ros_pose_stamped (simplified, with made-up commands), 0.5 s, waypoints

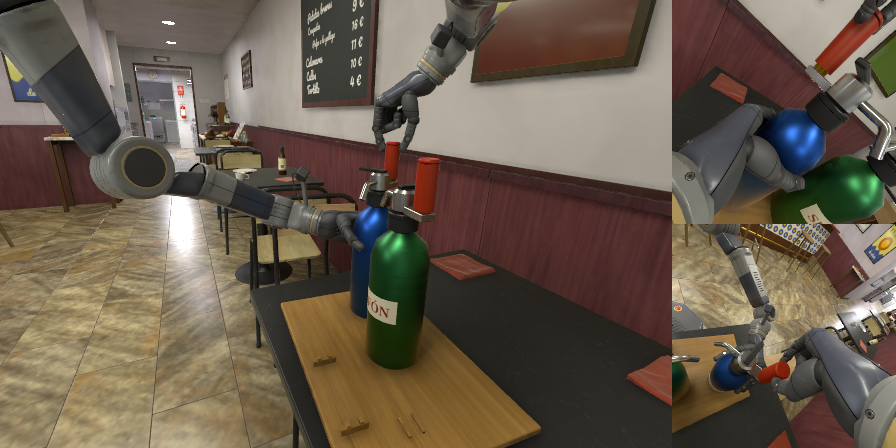R 610 -41 356, 0 0 -100, -25 97 0, 13, tips 16 26 124, 16 65 125, 7 45 63, -10 43 56, -22 42 51. L 559 -56 173, -18 -96 -21, -98 18 0, 86, tips 15 7 123, 21 -94 125, 4 -94 127, -12 -94 123, -28 -93 108. Base. Camera 33 -382 409, 73 61 -32, 65 -76 2
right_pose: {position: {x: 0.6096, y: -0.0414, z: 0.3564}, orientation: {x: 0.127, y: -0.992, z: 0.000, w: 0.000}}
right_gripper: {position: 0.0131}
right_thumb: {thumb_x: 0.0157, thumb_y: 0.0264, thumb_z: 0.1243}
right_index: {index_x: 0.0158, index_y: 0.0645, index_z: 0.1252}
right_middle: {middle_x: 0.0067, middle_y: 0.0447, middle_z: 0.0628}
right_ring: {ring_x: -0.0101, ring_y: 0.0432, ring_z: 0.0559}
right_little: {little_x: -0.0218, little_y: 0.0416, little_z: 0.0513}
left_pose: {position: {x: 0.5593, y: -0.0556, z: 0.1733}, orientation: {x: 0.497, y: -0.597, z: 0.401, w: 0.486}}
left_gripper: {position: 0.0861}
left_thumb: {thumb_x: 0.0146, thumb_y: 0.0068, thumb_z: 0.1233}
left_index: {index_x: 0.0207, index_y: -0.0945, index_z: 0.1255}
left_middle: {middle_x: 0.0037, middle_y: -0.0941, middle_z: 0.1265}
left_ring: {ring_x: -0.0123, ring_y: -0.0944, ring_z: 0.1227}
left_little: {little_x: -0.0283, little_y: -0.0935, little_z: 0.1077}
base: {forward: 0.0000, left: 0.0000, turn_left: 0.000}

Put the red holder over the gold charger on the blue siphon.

right_pose: {position: {x: 0.6091, y: -0.0424, z: 0.3552}, orientation: {x: -0.253, y: -0.967, z: -0.001, w: -0.002}}
right_gripper: {position: 0.0000}
right_thumb: {thumb_x: 0.0167, thumb_y: 0.0424, thumb_z: 0.1193}
right_index: {index_x: 0.0178, index_y: 0.0495, index_z: 0.1202}
right_middle: {middle_x: 0.0067, middle_y: 0.0447, middle_z: 0.0627}
right_ring: {ring_x: -0.0102, ring_y: 0.0435, ring_z: 0.0556}
right_little: {little_x: -0.0211, little_y: 0.0408, little_z: 0.0521}
left_pose: {position: {x: 0.5596, y: -0.0557, z: 0.1740}, orientation: {x: 0.497, y: -0.597, z: 0.401, w: 0.486}}
left_gripper: {position: 0.0714}
left_thumb: {thumb_x: 0.0115, thumb_y: -0.0401, thumb_z: 0.1223}
left_index: {index_x: 0.0207, index_y: -0.0775, index_z: 0.1265}
left_middle: {middle_x: 0.0047, middle_y: -0.0703, middle_z: 0.1230}
left_ring: {ring_x: -0.0110, ring_y: -0.0854, ring_z: 0.1229}
left_little: {little_x: -0.0271, little_y: -0.0873, little_z: 0.1098}
